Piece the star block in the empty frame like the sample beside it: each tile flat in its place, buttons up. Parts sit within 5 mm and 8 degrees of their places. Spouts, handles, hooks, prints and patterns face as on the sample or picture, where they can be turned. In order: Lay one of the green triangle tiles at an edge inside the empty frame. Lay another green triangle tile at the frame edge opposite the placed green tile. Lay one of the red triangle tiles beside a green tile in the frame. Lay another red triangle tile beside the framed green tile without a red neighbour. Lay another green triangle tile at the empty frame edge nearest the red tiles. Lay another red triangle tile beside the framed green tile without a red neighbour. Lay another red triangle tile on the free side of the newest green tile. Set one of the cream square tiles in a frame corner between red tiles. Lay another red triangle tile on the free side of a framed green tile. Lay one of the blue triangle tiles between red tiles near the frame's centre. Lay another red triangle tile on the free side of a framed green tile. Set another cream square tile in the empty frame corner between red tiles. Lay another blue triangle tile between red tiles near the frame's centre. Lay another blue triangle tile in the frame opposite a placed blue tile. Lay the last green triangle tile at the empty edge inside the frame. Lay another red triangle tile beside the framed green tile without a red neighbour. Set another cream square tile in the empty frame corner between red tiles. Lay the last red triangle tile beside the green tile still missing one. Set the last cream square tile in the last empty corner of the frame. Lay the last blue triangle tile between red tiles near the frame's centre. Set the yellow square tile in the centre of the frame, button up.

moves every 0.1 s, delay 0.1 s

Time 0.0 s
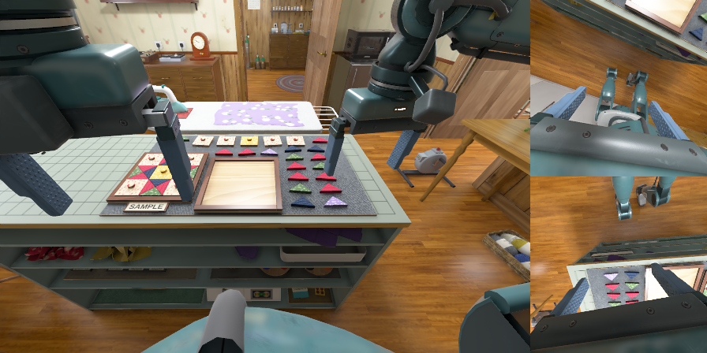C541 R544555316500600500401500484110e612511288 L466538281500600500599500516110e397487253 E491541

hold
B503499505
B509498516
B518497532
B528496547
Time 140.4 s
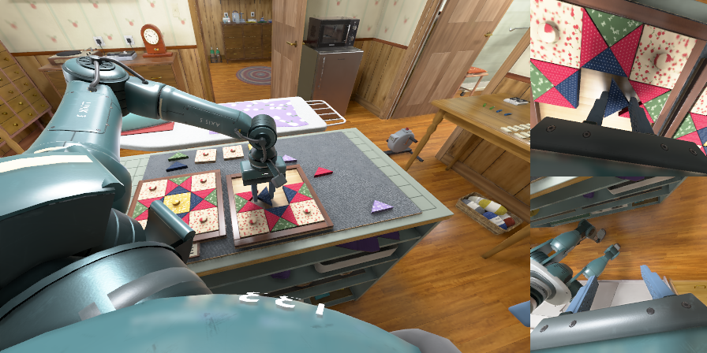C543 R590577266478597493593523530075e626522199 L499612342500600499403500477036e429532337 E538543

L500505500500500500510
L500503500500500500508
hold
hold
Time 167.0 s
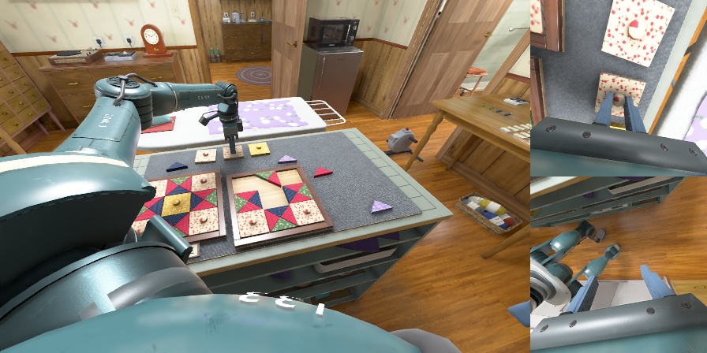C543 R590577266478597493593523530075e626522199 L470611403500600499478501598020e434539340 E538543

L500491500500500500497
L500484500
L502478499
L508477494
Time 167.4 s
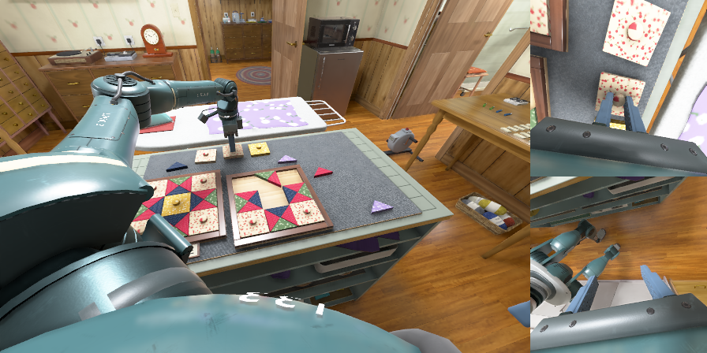C543 R590577266478597493593523530075e626522199 L470608403500600499478501598020e434538340 E538543

L517481488501500499500
L529488480502500499500e495490497
L539495472502500499500
L547499467502500498500
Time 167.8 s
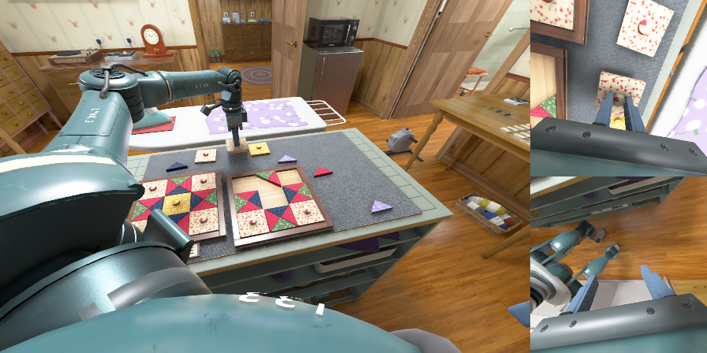C543 R590577266478597493593523530075e626522199 L479600397501600502478499598020e432533339 E538543

L550500465502499498500
L551500465502499498497
L552500464502500498497
L550501465502500498497e522494506
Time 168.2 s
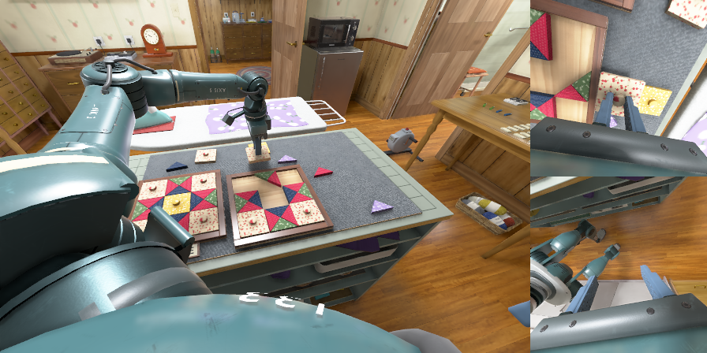C543 R590577266478597493593523530075e626522199 L497599384503600505477496597020e435532340 E538543

L546503467502500498497
L539504473502500498497
L528506480502500499497
L517506488501500499497
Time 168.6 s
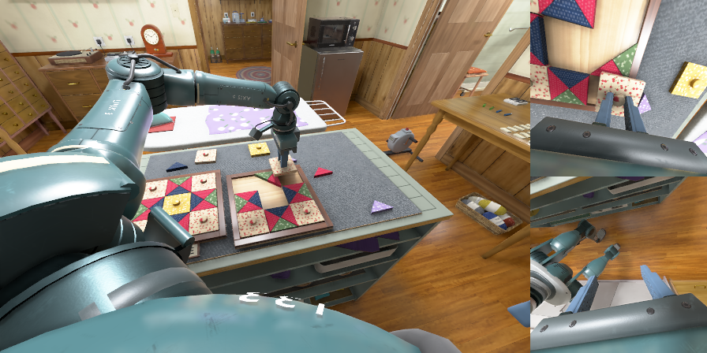C543 R590577266478597493593523530075e626522199 L517601371505600508477493597020e444531342 E538543

L508506495500500500497
L502503499
L500502500
hold
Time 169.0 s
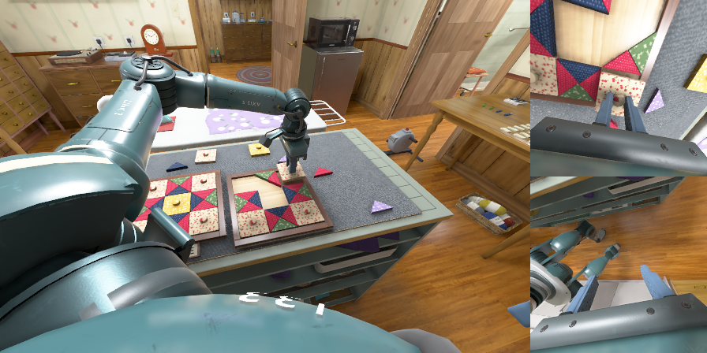C543 R590577266478597493593523530075e626522199 L521603367505599509477492597020e448532343 E538543

hold
hold
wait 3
L500503500
L500507500500499499500
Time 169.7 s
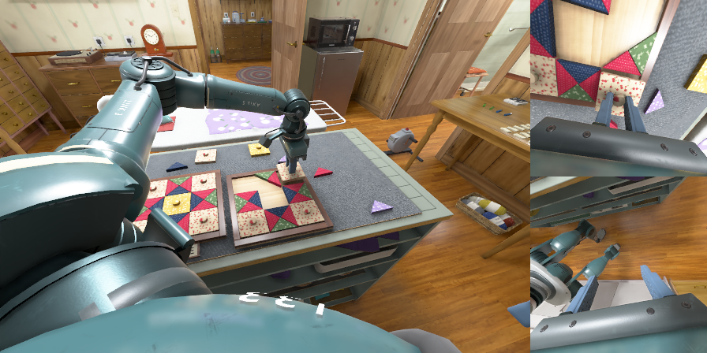C543 R590577266478597493593523530075e626522199 L521604367505599509477492597020e448532343 E538543

L500509500
L499508500500500500497
L499505499500500500497
L499503497
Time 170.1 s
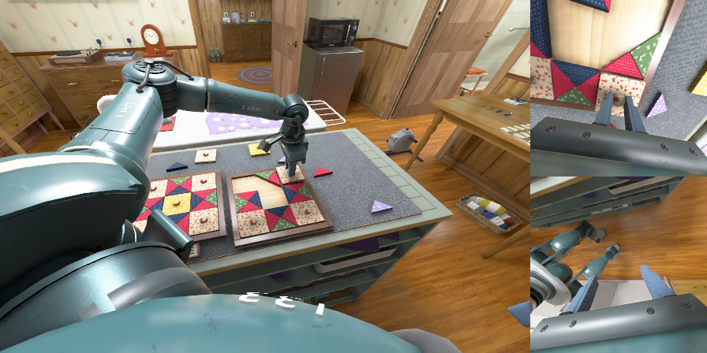C543 R590577266478597493593523530075e626522199 L521607367506599509477493597020e448533343 E538543

L498502497499500500500
L499502499498500501500
L500504501496500503500
L501506501494500504500
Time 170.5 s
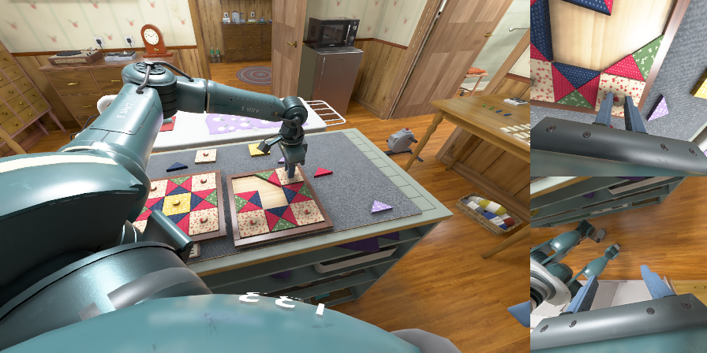C543 R590577266478597493593523530075e626522199 L521608367505600507476494597020e448534343 E538543

L501506501494500504497
L501505501496500502513
L500503500498500501500
L500501500
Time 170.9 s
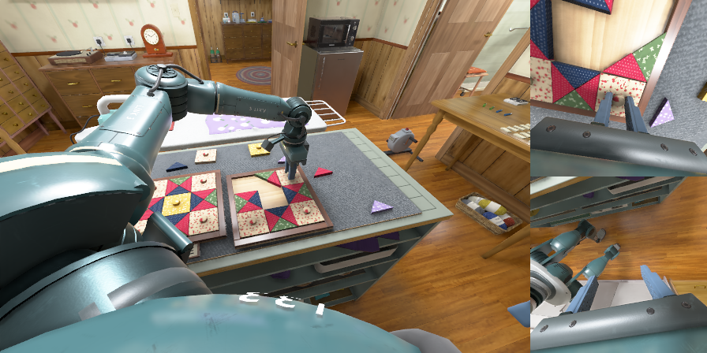C543 R590577266478597493593523530075e626522199 L521610367500600500476501597027e452535344 E538543

hold
hold
hold
L500497500
L500494501
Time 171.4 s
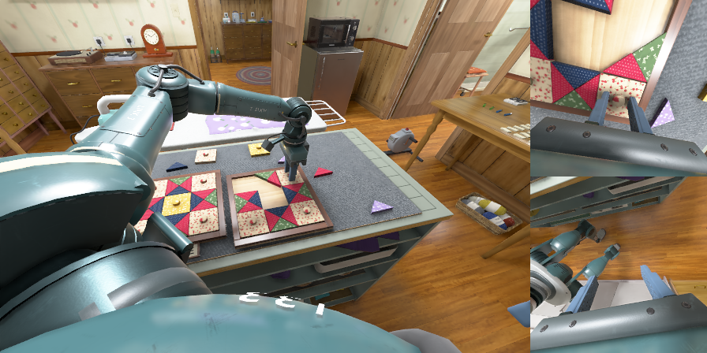C543 R590577266478597493593523530075e626522199 L521610367500600499477501597033e452535344 E538543

L504490502
L510488503500500500516
L523488507500499500500
L536491513500497500500
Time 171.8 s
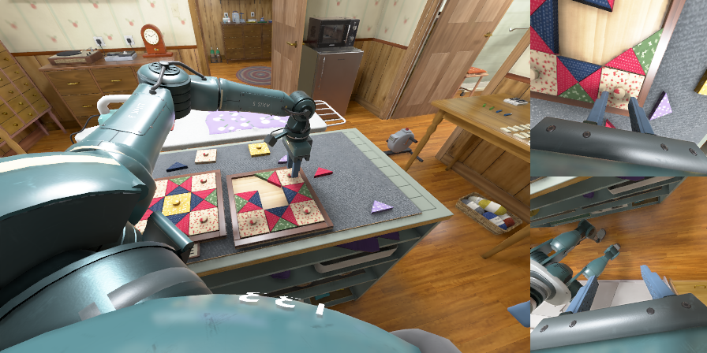C543 R590577266478597493593523530075e626522199 L524606368500600499476501597040e454534344 E538543

L548498516500497501500
L552504518500497501500
L544507514500497500500
L531509510
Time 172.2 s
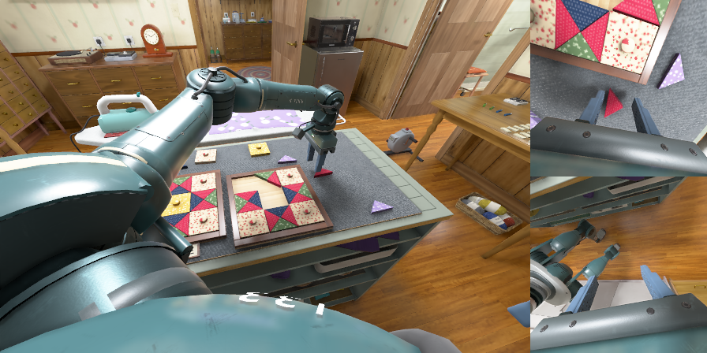C543 R590577266478597493593523530075e626522199 L544605375499600498472501596049e475536343 E538543

L516508506501499499500
L506507503
hold
hold
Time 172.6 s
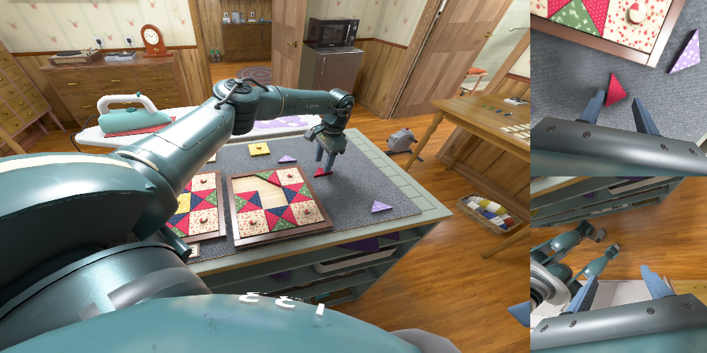C543 R590577266478597493593523530075e626522199 L550608377500600499471501596049e487540340 E538543

hold
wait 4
L500500499
hold
hold
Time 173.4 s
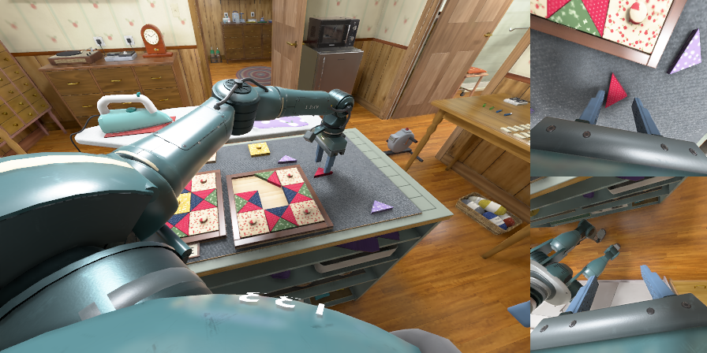C543 R590577266478597493593523530075e626522199 L550608377500600499471501596049e486540340 E538543

hold
L499504499
L499508498
L499512498
L500513499
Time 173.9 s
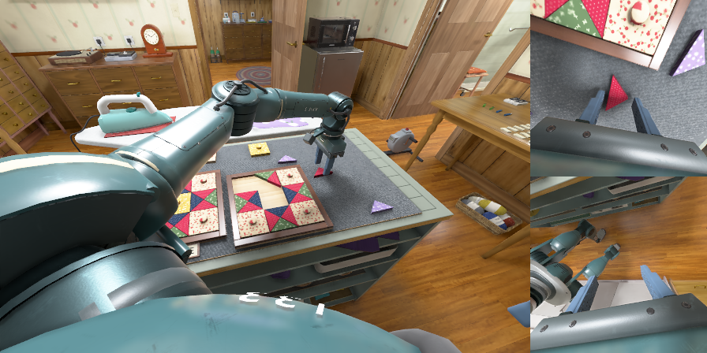C543 R590577266478597493593523530075e626522199 L549611376500600499471501596049e486540340 E538543

L500511500
L500508500
hold
hold
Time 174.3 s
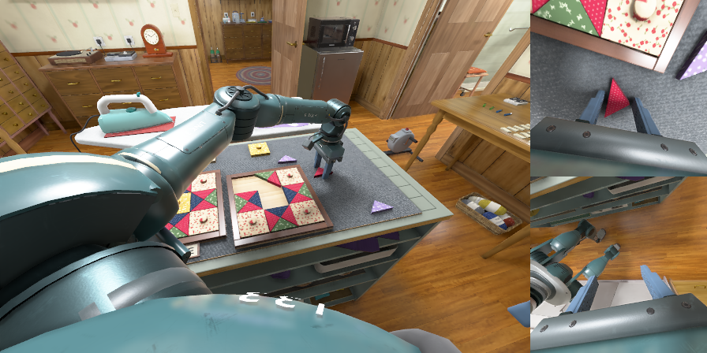C543 R590577266478597493593523530075e626522199 L549615376500600499471501596049e486543340 E538543

L501500500500500500484
hold
hold
hold
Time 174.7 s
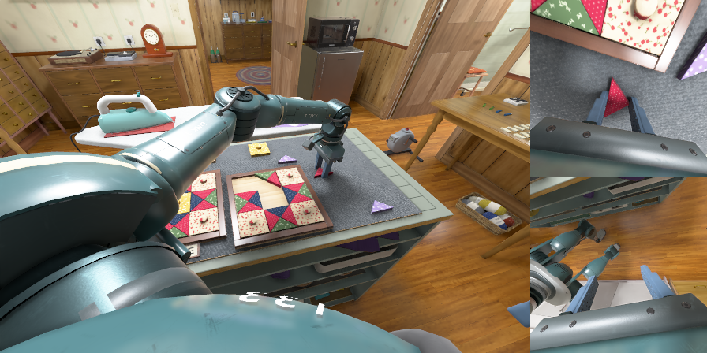C543 R590577266478597493593523530075e626522199 L550615376500600499471501596037e487543340 E538543

hold
hold
L500493500
L499486500
L498478500500501500500
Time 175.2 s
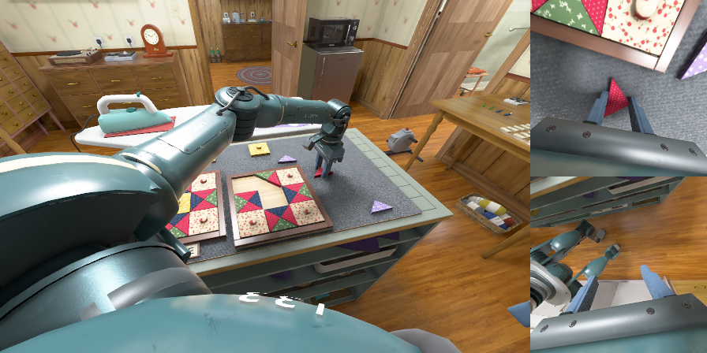C543 R590577266478597493593523530075e626522199 L550614376500600499471501596036e486543340 E538543

Re500501500 L495475498500504500500e491482503
L487477496500511500500
L475483493500520500500
L461491490500531500500
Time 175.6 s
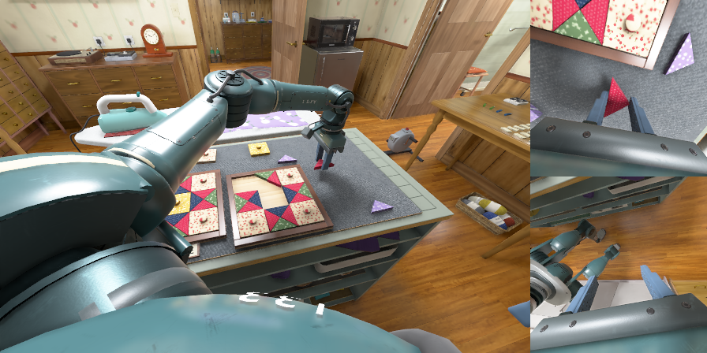C543 R590577266478597493593523530075e626522199 L547604375500600500478500598036e481536341 E538543

L451497487499539501500
L445500485499544501500
L443500485499546500500
L442501485499547500500
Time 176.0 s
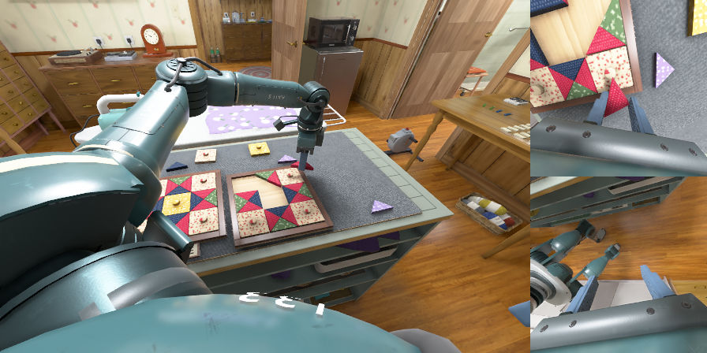C543 R590577266478597493593523530075e626522199 L528602370500600500531500595036e459532344 E538543

L443501485500547501500
L446503485500544501500
L451507486499540501500e454502484
L462510490499531501500
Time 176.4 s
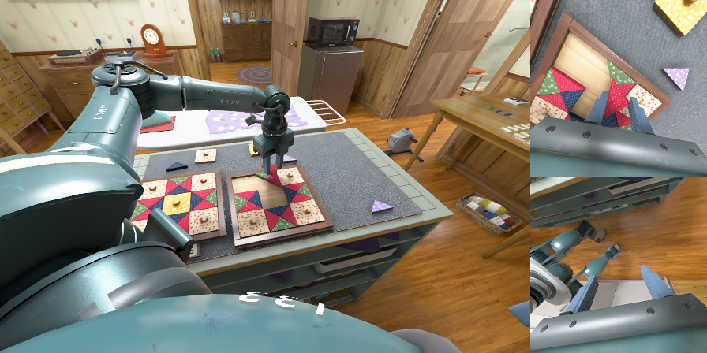C543 R590577266478597493593523530075e626522199 L504602363500600500584499555036e434534340 E538543

L474511493499521501500
L486511496500511501500
L495509499500504500500
L499504501500501500500
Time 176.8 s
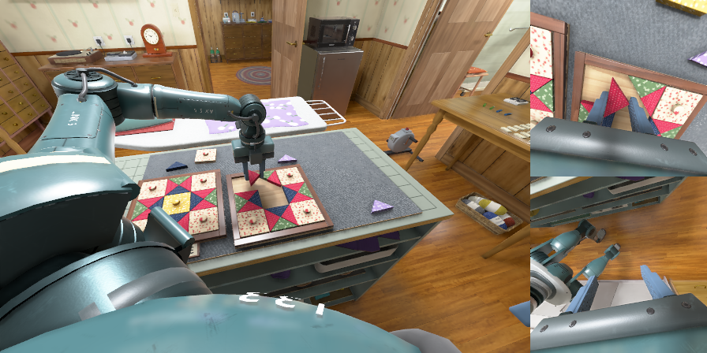C543 R590577266478597493593523530075e626522199 L492606360500600500597500524036e423535335 E538543

L500501501
hold
hold
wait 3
L500504500
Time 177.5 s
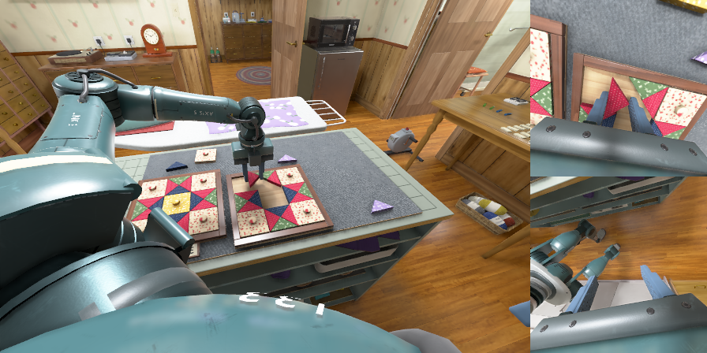C543 R590577266478597493593523530075e626522199 L492607360500600500597500523036e423535335 E538543

L500508500
L500511500500501500500
L500511500
L500508500
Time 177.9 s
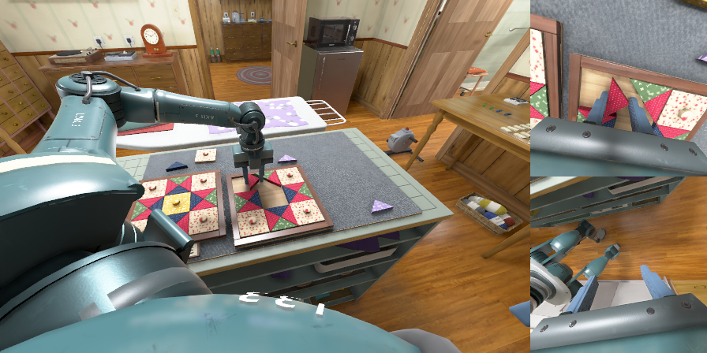C543 R590577266478597493593523530075e626522199 L492611360500600499597501522036e424536335 E538543

L501505500500500500510
L501503500500500500508
L500501500
hold
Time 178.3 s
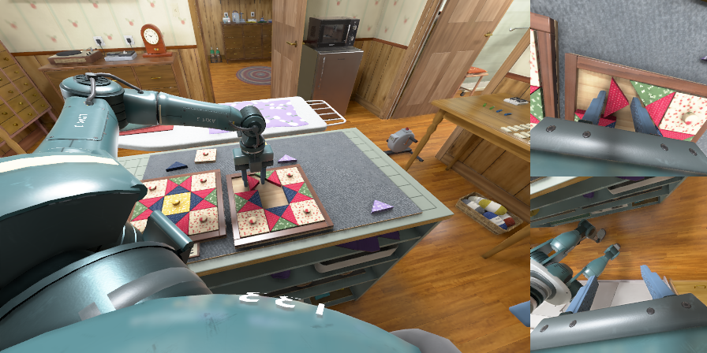C543 R590577266478597493593523530075e626522199 L492613360500600500597501522044e425537336 E538543

hold
hold
L500497500502499492500
L500495500503499485500
L501495500503500484500
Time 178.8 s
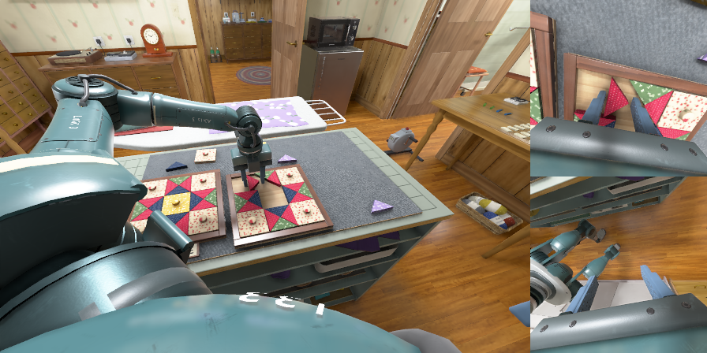C543 R590577266478597493593523530075e626522199 L492612360507600501597493523044e422537334 E538543

L503496501503500488500
L507498502502500493500
L509499502
L510500502
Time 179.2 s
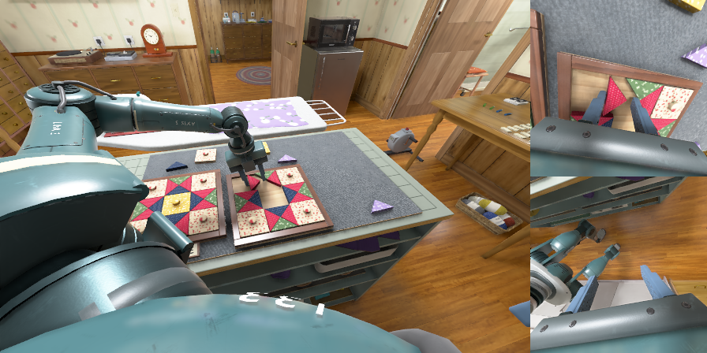C543 R590577266478597493593523530075e626522199 L494610361522597505595478522044e415538330 E538543

L509500502
L508500502
L507500502
L505500502
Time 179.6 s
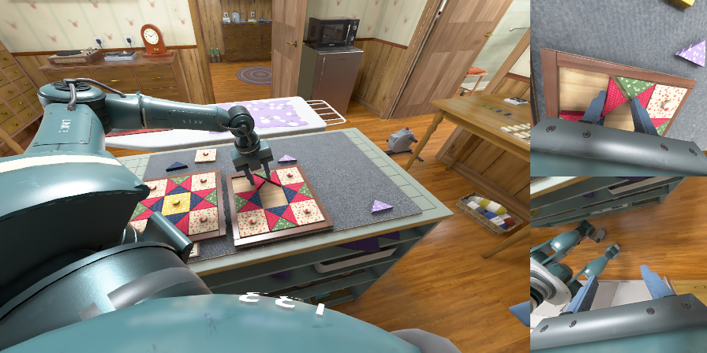C543 R590577266478597493593523530075e626522199 L498610361522598505595478522044e418538332 E538543

L504500501
hold
hold
hold
L498497500
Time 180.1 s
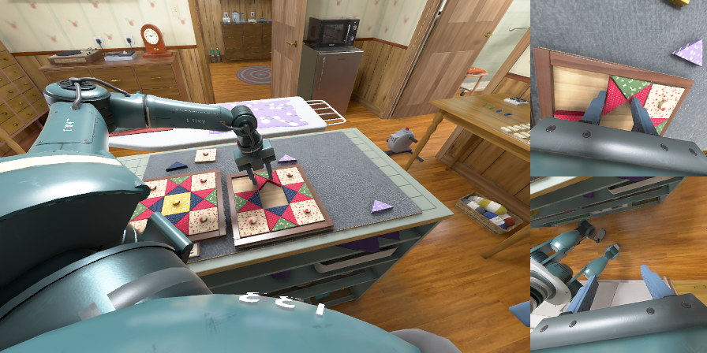C543 R590577266478597493593523530075e626522199 L499610362522598505595478522044e420538333 E538543

L497493500
L495488502
L493486505500500501489
L484487512500501502500
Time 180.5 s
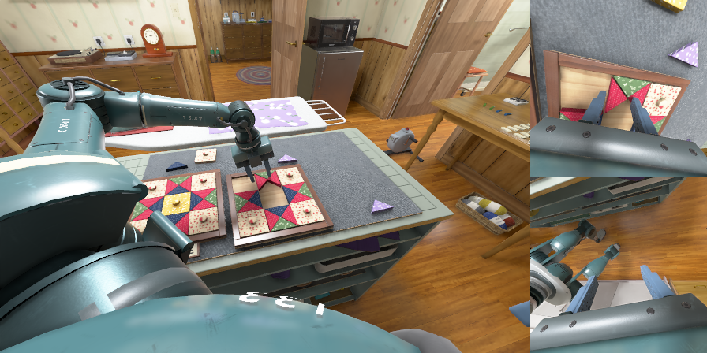C543 R590577266478597493593523530075e626522199 L497607362522598505595478522044e418538332 E538543

L473490521499502503500
L459495528499502505500
L451499533499502506500e491498492
L447500536499503506500
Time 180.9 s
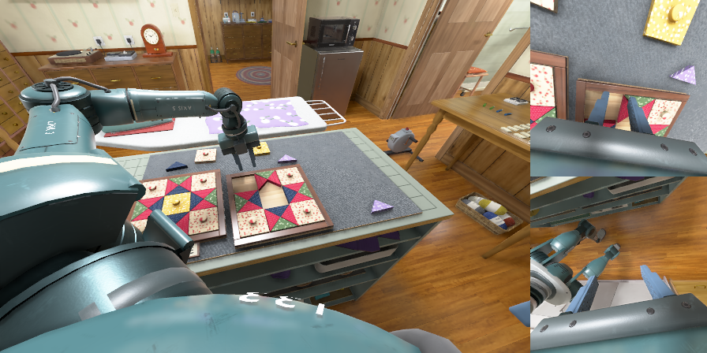C543 R590577266478597493593523530075e626522199 L481604374515599503597485520033e413537328 E538543

L447500536499503506500
L446501536499503507500
L447501536499503507500
L452502533500503506500
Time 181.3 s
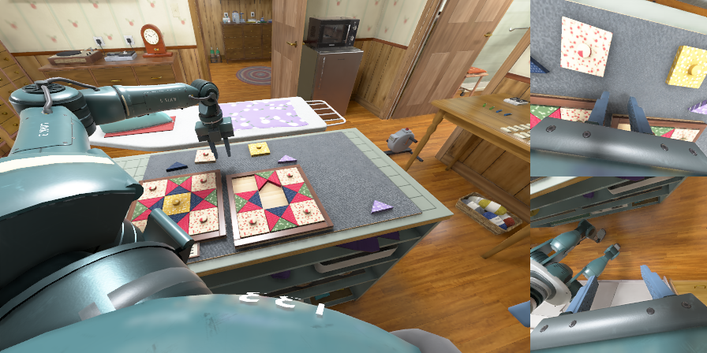C543 R590577266478597493593523530075e626522199 L461604387508600501598492516033e412538328 E538543

L459502528500502505500
L471501519500502504500
L483501512500501503500
L493501506
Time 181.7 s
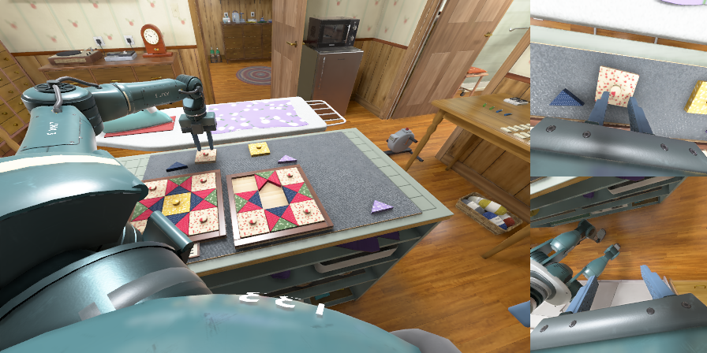C543 R590577266478597493593523530075e626522199 L446605397502600500599498513033e414538329 E538543

hold
L499500500
hold
hold
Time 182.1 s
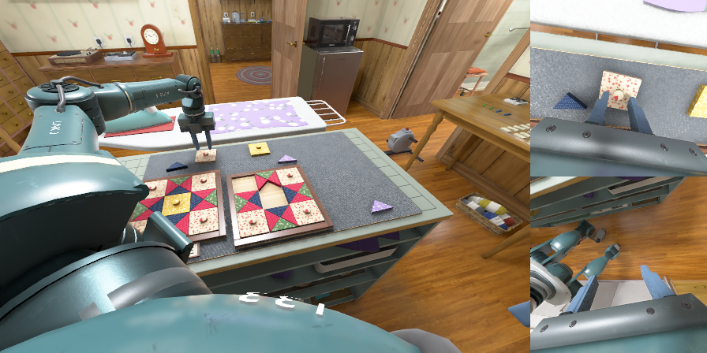C543 R590577266478597493593523530075e626522199 L444605398501600500599499513033e415538330 E538543

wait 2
L501504500
L501508499
L501512498
L500514498
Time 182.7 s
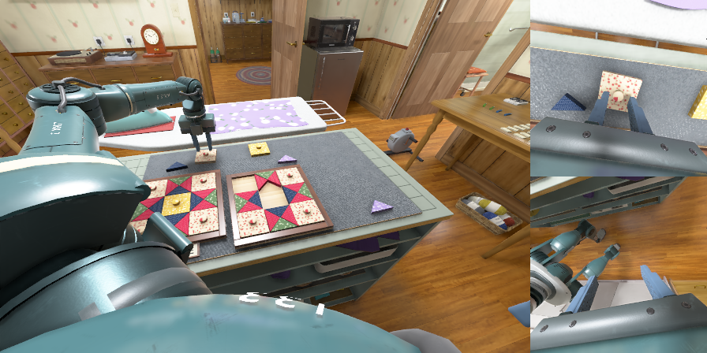C543 R590577266478597493593523530075e626522199 L445607398501600500599499513033e415538330 E538543

L500511499
L500507500
L500503501
hold
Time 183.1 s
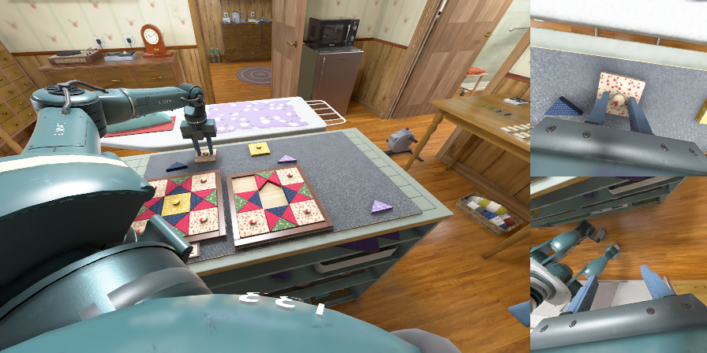C543 R590577266478597493593523530075e626522199 L445611397501600500599499513033e415539330 E538543

L500501500
L500500500500500500484
L500500500
hold
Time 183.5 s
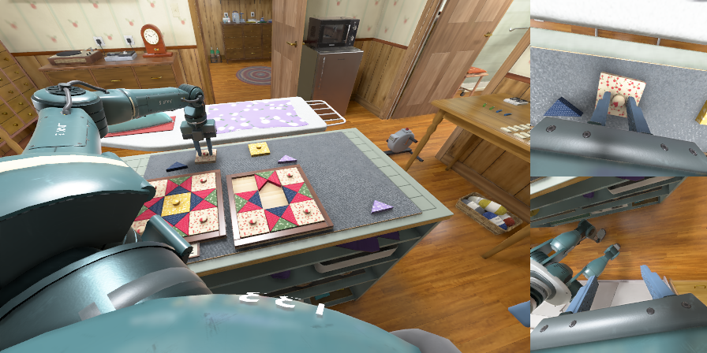C543 R590577266478597493593523530075e626522199 L445611398501600500599499513024e416539330 E538543

hold
hold
L500500500500500500496
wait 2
L500494500
Re500500500 L500487499e498494499
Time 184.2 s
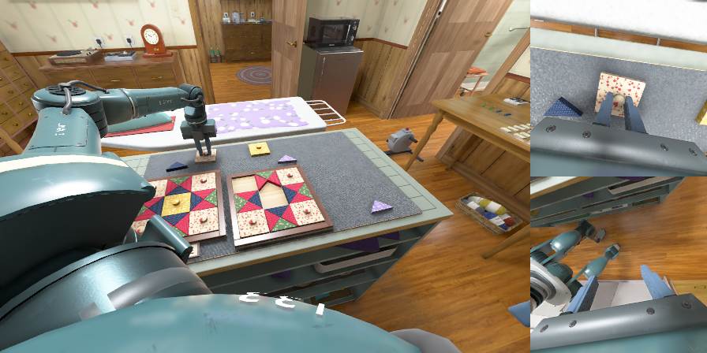C543 R590577266478597493593523530075e626522199 L445611398501600500599499513020e416539330 E538543

L501480498
L504477496500500501500
L512479489
L522484479501498501500
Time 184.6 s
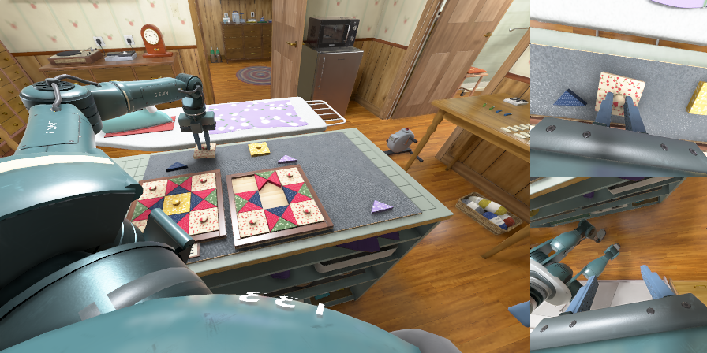C543 R590577266478597493593523530075e626522199 L446603396500600500599500513020e414537329 E538543

L533492467502497502500
L542497458502497503500
L547500454501497503500
L548501452501496503500
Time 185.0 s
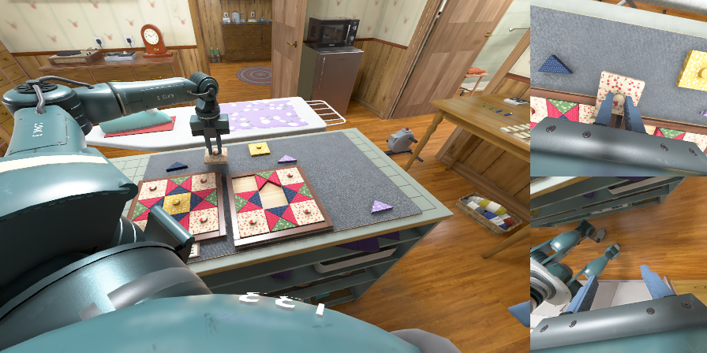C543 R590577266478597493593523530075e626522199 L461599382496600503599503517020e411537327 E538543

L547502454501496503500e513495509
L543504458502497503500e517493512
L533505467501498502500
L522507477500498501500
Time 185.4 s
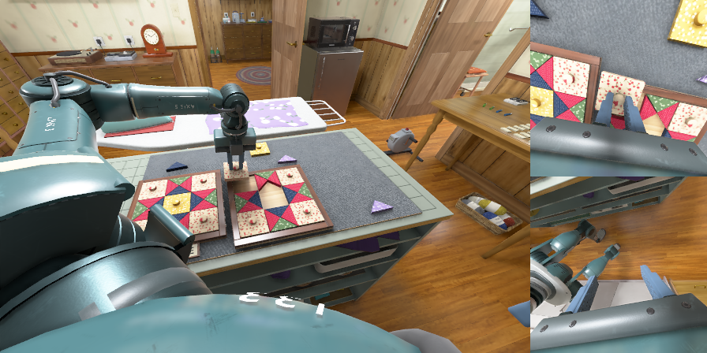C543 R590577266478597493593523530075e626522199 L480600363491599506597507522020e415535330 E538543

L512506489
L505505496
hold
hold
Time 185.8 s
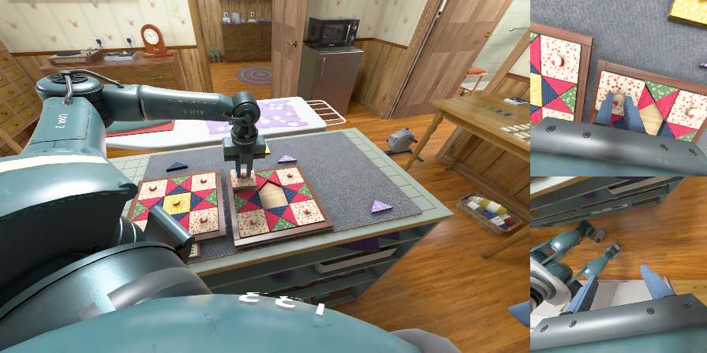C543 R590577266478597493593523530075e626522199 L484603359491599505597508523020e419535333 E538543

hold
hold
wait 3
L500504501501499500500
L499508501501498500500
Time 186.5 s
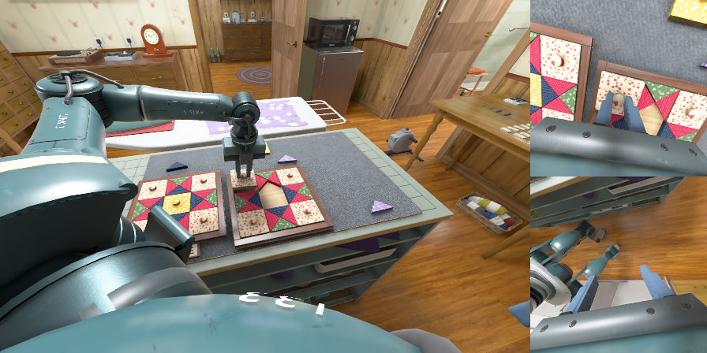C543 R590577266478597493593523530075e626522199 L484603359491599506597508524020e419535333 E538543

L499509501
L500508501
L502505499
L503502498
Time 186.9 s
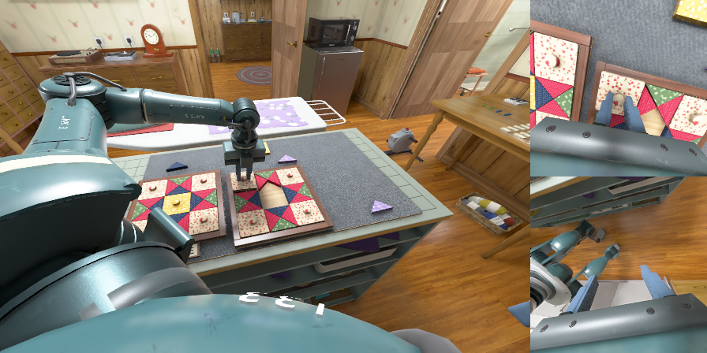C543 R590577266478597493593523530075e626522199 L484606359490599506597508525020e419536333 E538543

L502501498499500499500
L501502499499500498500
L500505500498500496500
L499506501497500494500
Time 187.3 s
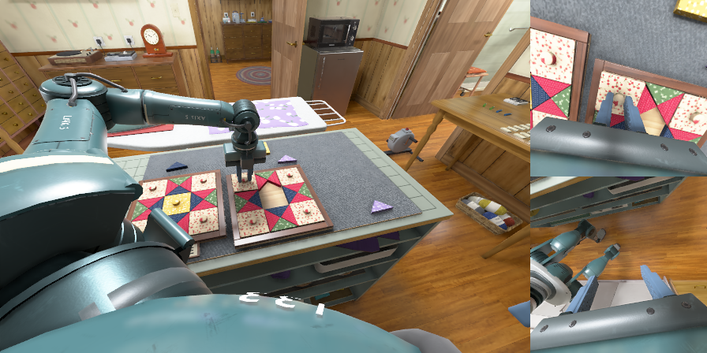C543 R590577266478597493593523530075e626522199 L485608359493600504597505525020e419537333 E538543

L498506501496500494500
L499505501497500495513
L499504501
hold
